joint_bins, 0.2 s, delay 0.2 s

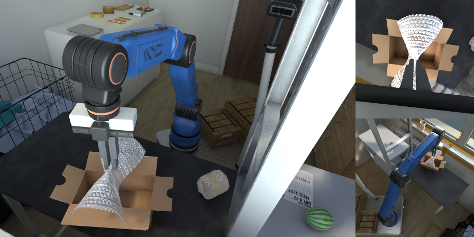R joints -48 29 50 0 101 -17, 802 517 198, 1 0 -100, -91 42 -1, 7. Camera 827 918 659, -35 -70 -62, -92 38 8

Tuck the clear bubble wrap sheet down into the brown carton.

128 125 146 128 114 128 16
